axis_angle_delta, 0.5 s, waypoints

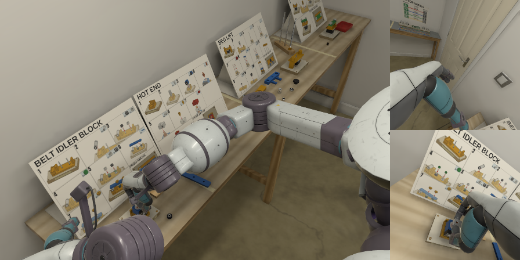R 757 -37 72, 0 2 -100, 92 -40 -1, 5, tips 23 38 133, 27 72 135, 9 56 78. L 697 343 424, 66 -44 -61, -42 -89 19, 119, tips 21 14 152, 30 -130 154, 6 -130 154. Base. Camera 294 543 1017, 31 -69 -65, -91 -41 0

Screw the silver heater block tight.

right position: -0.2 0.1 0.1; rotation: -0.07 -0.01 -1.00 19.1; gripper: 1.0; thumb: 0.0 -0.4 0.1; index: -0.1 0.4 0.0; middle: 0.0 -0.1 0.1
left position: 0.0 0.0 0.0; rotation: -0.75 -0.26 -0.61 0.1
base: 0.0 0.0 0.0
